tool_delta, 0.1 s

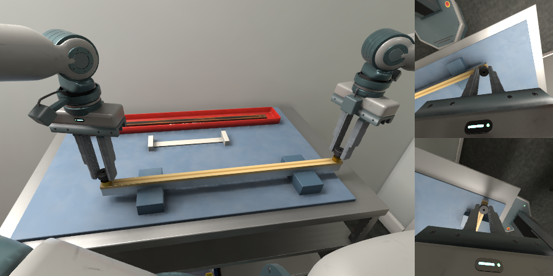R 364 379 497, 0 100 0, 36 0 -93, 27. L -218 380 392, 0 100 0, -100 0 9, 27. Base. Camera 479, 2 58 82, 100 -3 0

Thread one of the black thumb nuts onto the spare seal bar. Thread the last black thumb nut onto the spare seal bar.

R501500501500500568474 L500500501500500569490 B500500500
